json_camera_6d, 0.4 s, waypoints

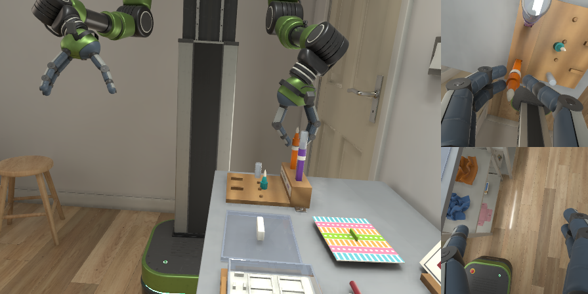R -334 -140 807, 9 95 -29, -98 3 -20, 126, tips 0 -75 146, 12 74 147, -12 74 147. L 187 -19 845, 6 96 29, -99 8 -8, 21, tips 0 20 145, 12 -19 146, -12 -18 147. Base. Camera 330, 6 -96 -28
{"right": {"position": [-0.334, -0.140, 0.807], "rotation": [0.185, -0.302, -0.935, -0.979, 0.028, -0.203], "gripper": 0.126, "thumb": [0.000, -0.075, 0.146], "index": [0.012, 0.074, 0.147], "middle": [-0.012, 0.074, 0.147]}, "left": {"position": [0.187, -0.019, 0.845], "rotation": [0.097, 0.283, -0.954, -0.994, 0.083, -0.076], "gripper": 0.021, "thumb": [0.000, 0.020, 0.145], "index": [0.012, -0.019, 0.146], "middle": [-0.012, -0.018, 0.147]}, "base": [0.000, 0.000, 0.000]}

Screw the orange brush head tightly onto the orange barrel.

{"right": {"position": [-0.334, -0.140, 0.807], "rotation": [0.185, -0.302, -0.935, -0.979, 0.028, -0.202], "gripper": 0.126, "thumb": [0.000, -0.075, 0.146], "index": [0.012, 0.074, 0.147], "middle": [-0.012, 0.074, 0.147]}, "left": {"position": [0.186, -0.019, 0.846], "rotation": [0.334, 0.277, -0.901, -0.941, 0.141, -0.306], "gripper": 0.022, "thumb": [0.000, 0.021, 0.145], "index": [0.012, -0.019, 0.146], "middle": [-0.012, -0.019, 0.147]}, "base": [0.000, 0.000, 0.000]}
